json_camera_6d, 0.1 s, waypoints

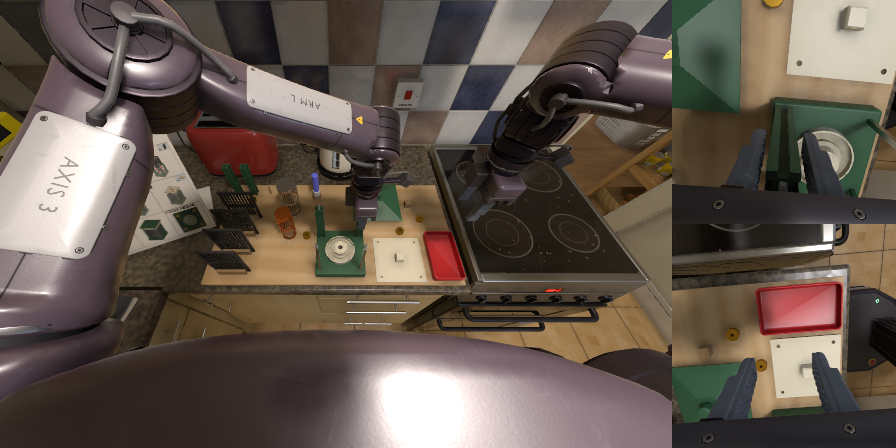R 300 -41 506, 0 54 84, 0 84 -54, 48. L 67 -14 605, 0 53 85, 0 85 -53, 31. Base. Head 0 57. Camera 628, 0 -54 -84
{"right": {"position": [0.300, -0.041, 0.506], "rotation": [1.000, -0.003, 0.003, 0.004, 0.840, -0.543], "gripper": 0.048}, "left": {"position": [0.067, -0.014, 0.605], "rotation": [1.000, -0.002, -0.003, 0.000, 0.846, -0.533], "gripper": 0.031}, "base": [0.000, 0.000, 0.000], "head": [0.001, 0.999]}

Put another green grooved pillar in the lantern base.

{"right": {"position": [0.300, -0.041, 0.506], "rotation": [1.000, -0.005, -0.001, 0.004, 0.842, -0.540], "gripper": 0.048}, "left": {"position": [0.068, -0.029, 0.582], "rotation": [1.000, -0.007, -0.006, 0.003, 0.845, -0.535], "gripper": 0.031}, "base": [0.000, 0.001, 0.000], "head": [0.004, 0.998]}
